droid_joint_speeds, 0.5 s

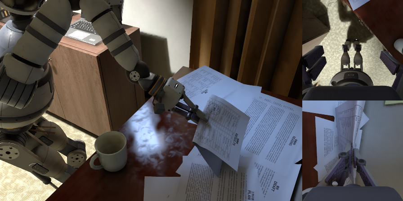R joints 162 -23 -16 119 28 24 -72, 538 -323 118, 72 -46 -52, 43 -29 85, 1. L joints 154 9 86 81 -48 -99 75, 343 -11 283, 0 0 -100, 0 -100 0, 120. Torso joints 385. Camera 297 -875 668, 13 77 -63, 98 -20 -4

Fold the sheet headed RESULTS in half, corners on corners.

[-0.13, 0.11, 0.50, 0.33, 0.45, 0.70, -0.25, 1.00, -0.01, 0.00, 0.00, 0.01, 0.00, 0.01, 0.00, 0.00, 0.002]
